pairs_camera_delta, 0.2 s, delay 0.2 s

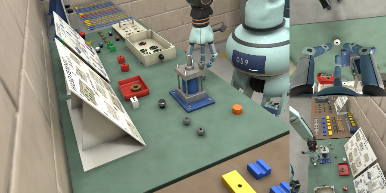R 224 -132 990, 16 82 55, -24 57 -79, 35, tips 0 -25 147, 22 13 147, -22 13 147. Base. Camera 546, -15 -82 -55

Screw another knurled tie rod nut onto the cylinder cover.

position x=+3 y=+15 z=+14 rotation rx=+0.1 ry=-0.6 rz=-0.1 grip=-1 index index_x=-1 index_y=+0 index_z=+0 middle middle_x=+1 middle_y=+0 middle_z=+0 | base forward=+0 left=+0 turn_left=+0.0
